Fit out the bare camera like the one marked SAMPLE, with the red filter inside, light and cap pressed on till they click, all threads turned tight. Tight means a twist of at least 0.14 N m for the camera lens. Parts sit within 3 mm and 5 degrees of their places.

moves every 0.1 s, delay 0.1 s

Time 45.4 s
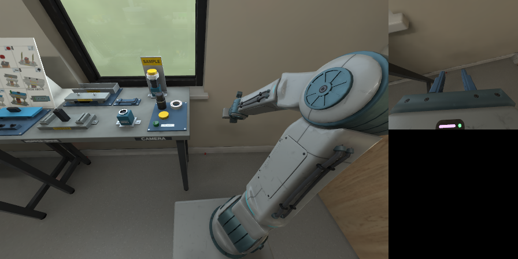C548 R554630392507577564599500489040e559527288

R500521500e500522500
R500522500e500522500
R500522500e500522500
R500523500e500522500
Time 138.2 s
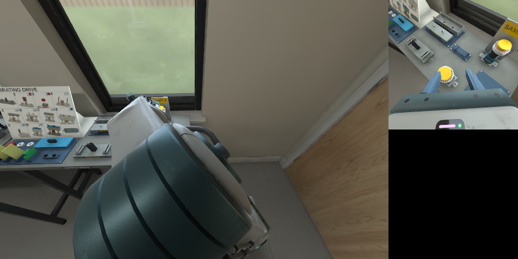C548 R439612354452578540564499577061e501531257

R524490506500494500500
R513495503499497500500
hold
hold
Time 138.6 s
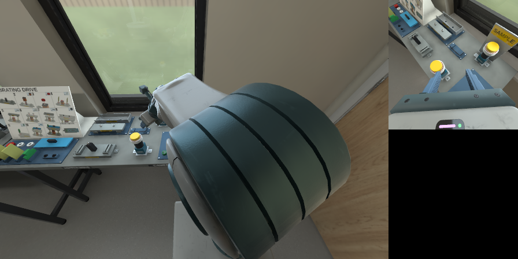C548 R449607356448578535556500583061e513526262

hold
hold
hold
hold
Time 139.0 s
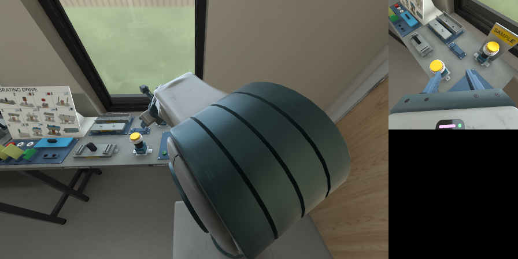C548 R449607356448578535556500583061e513526262

hold
hold
hold
hold
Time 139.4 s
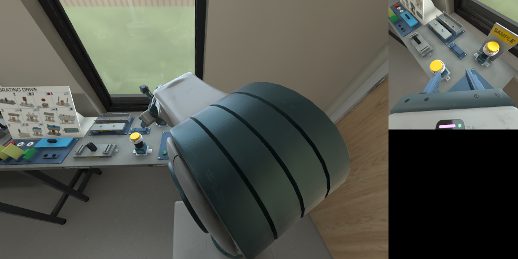C548 R449607356448578535556500583061e513526262

hold
hold
hold
hold
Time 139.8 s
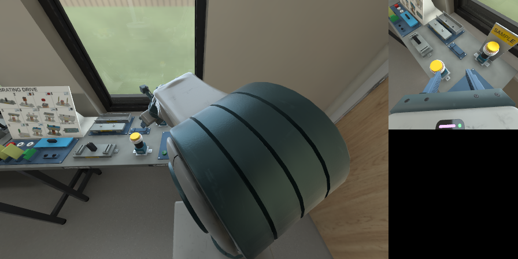C548 R449607356448578535556500583061e513526262

done
